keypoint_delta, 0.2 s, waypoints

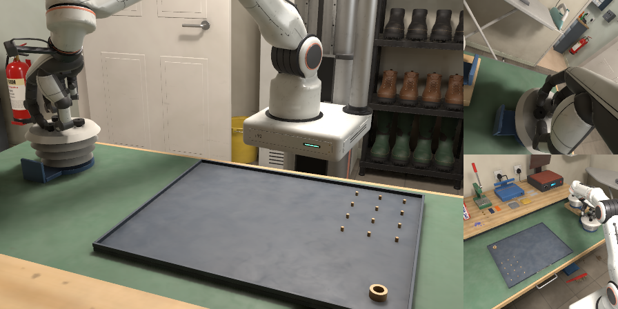R -394 339 1019, 2 100 1, -64 0 77, 13, tips 17 41 155, 34 89 157, 9 62 98, -14 58 89, -30 58 80. Base. Camera 1263, 0 36 93, 100 0 0

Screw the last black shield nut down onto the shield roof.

R500500500494500507506500494t493507500i506493499m500500499r500500500l500500500 B500500500
